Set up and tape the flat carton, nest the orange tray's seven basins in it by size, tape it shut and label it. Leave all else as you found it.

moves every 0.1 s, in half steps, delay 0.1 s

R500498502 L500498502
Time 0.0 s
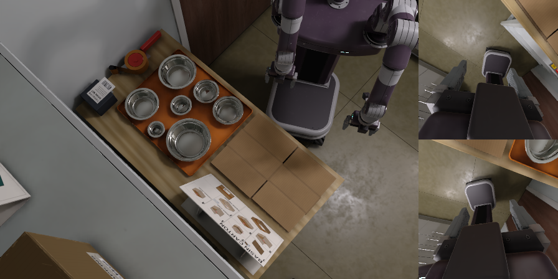C572 R547911435500600500404500527094e552793468 L623915382500600500404500527094e634803422

R500492502 L500492502
R500480502e500482500 L500478502e500482500
R500464502e500464500 L500462502e500464500
R500452502e500454500 L500452502e500454500
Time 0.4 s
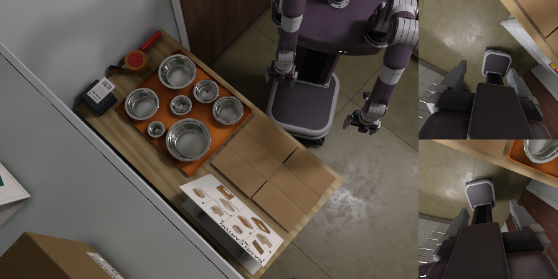C572 R547907435500600500404500527094e552789469 L623911382500600499404500527094e634799423

R502450502e500454502 L502452502e500456500
R502454502e500456498 L502456502e500456498
R500470502e498468492 L500470502e498468494
hold
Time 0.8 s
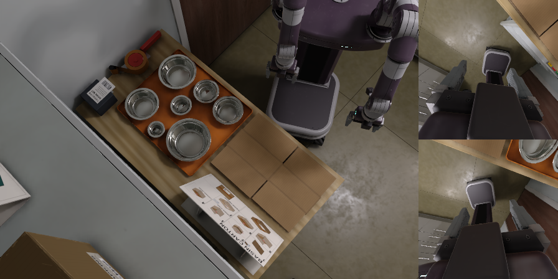C572 R547898435500600500404500527094e552781469 L623903382500600500404500527094e634790422

hold
hold
hold
hold
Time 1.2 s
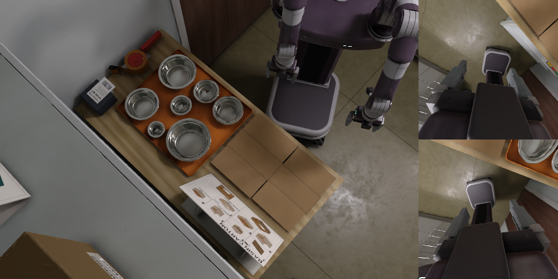C572 R547898435500600500404500527094e552780468 L623903382500600500404500527094e634790422

B501501499
B505506494
B512513486
B520521477
